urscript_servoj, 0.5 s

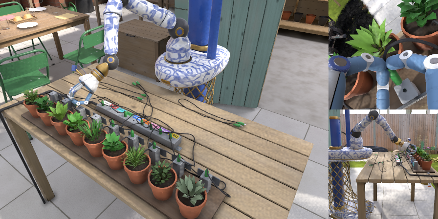R joints 48 55 45 113 16 -43 103, 689 -139 141, 87 -18 -47, -50 -41 -76, 1, tips 0 -4 133, 10 7 133, -8 4 133. Torso joints 561. Base. Camera 1151 736 736, -64 -49 -58, -60 80 -1
servoj([0.8428, 0.9600, 0.7802, 1.9668, 0.2758, -0.7441, 1.8030])
rq_move(253)
set_thumb([0.000, -0.004, 0.133])
set_index([0.010, 0.007, 0.133])
set_middle([-0.008, 0.004, 0.133])
set_torso([0.561])
set_base([0.000, 0.000, 0.0000])

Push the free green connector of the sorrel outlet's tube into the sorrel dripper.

servoj([0.8590, 0.9689, 0.7814, 1.9940, 0.2509, -0.7671, 1.8141])
rq_move(255)
set_thumb([0.000, -0.001, 0.131])
set_index([0.007, 0.004, 0.131])
set_middle([-0.004, 0.002, 0.130])
set_base([0.000, 0.000, 0.0001])
